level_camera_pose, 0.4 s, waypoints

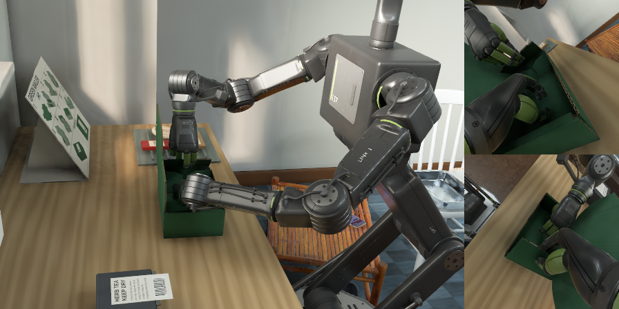R -76 622 1269, -5 92 38, 15 38 -91, 0, tips 15 40 123, 22 52 125, 6 51 126, -10 43 56, -22 42 51. L -54 716 1158, -7 95 30, 20 31 -93, 24, tips 15 -28 124, 24 -67 125, 6 -67 125, -10 -40 66, -21 -39 60. Base. Camera 739, 3 42 91, 100 -7 0
R481656567495592538515538409000t500500500i500500500m500500500r500500500l500500500 L486679540493595530520531407024t500500500i500500500m500500500r500500500l500500500 B500500500

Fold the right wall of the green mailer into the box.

R480656568495593536515536408000t502516493i499493497m499490494r500499500 L487683539494595530520531407044t495520502r500500499
